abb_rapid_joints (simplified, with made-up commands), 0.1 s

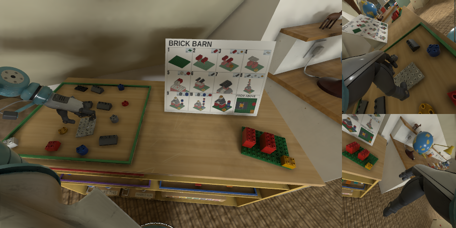R joints 19 82 26 138 77 -88 44, 455 -355 199, 0 0 -100, 100 0 0, 96, tips 15 -12 123, 21 106 124, 4 106 125. L joints 100 123 -100 110 126 -56 -76, 314 512 40, 0 0 -100, -70 71 0, 33, tips 16 -14 109, 16 -81 110, 6 -44 74. Torso joints 112. Base. Head 32 49. Camera 229 41 457, 56 35 -76, 53 -85 0
T_ROB_R: MoveAbsJ [19.1,81.6,26.4,137.7,77.3,-87.5,43.5], v10, fine, tool0;
T_ROB_R: g_MoveTo 96.0;
T_ROB_R: Set_thumb [15.0,-12.0,123.1];
T_ROB_R: Set_index [21.2,105.6,124.3];
T_ROB_R: Set_middle [4.1,106.3,125.3];
T_ROB_L: MoveAbsJ [100.0,122.6,-100.0,110.0,126.4,-56.4,-75.7], v10, fine, tool0;
T_ROB_L: g_MoveTo 33.3;
T_ROB_L: Set_thumb [15.6,-13.9,109.4];
T_ROB_L: Set_index [15.6,-80.7,110.2];
T_ROB_L: Set_middle [6.2,-43.8,74.0];
Set_torso [112.0];
Set_base [0.0,0.0,0.0];
Set_head [32.0,49.0];

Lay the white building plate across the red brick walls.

T_ROB_R: MoveAbsJ [19.1,81.7,26.4,137.7,77.3,-87.5,43.6], v10, fine, tool0;
T_ROB_L: MoveAbsJ [100.2,122.2,-101.5,109.6,126.5,-55.3,-76.5], v60, fine, tool0;
T_ROB_L: g_MoveTo 33.6;
T_ROB_L: Set_thumb [15.6,-13.7,109.4];
T_ROB_L: Set_index [15.6,-80.8,110.2];
T_ROB_L: Set_middle [5.8,-43.8,74.1];
